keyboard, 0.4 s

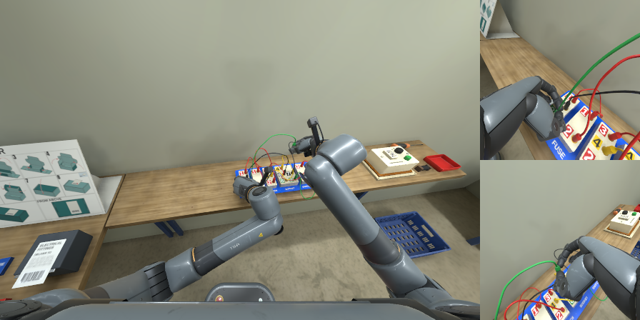R 190 393 415, -55 69 47, 75 16 64, 0, tips 17 36 108, 25 57 109, 6 45 63, -14 43 56. L 39 552 382, 35 69 63, 93 -18 -31, 0, tips 16 -36 107, 24 -50 106, 6 -45 64, -14 -42 56. Base. Head 0 48. Camera 623, 0 74 67, 100 0 0

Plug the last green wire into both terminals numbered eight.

L> f5 w2
